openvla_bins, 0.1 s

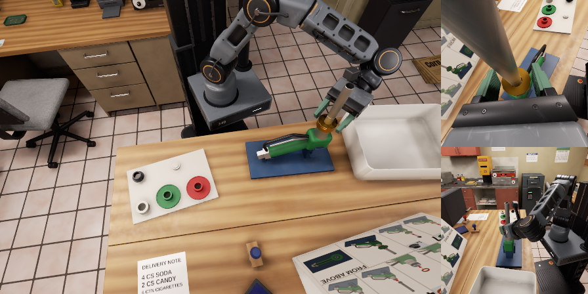R 295 -73 631, -62 77 16, -67 -63 40, 60. Base. Camera 741, -5 -48 -87

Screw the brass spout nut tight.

128 128 128 126 108 93 163 128 128 128
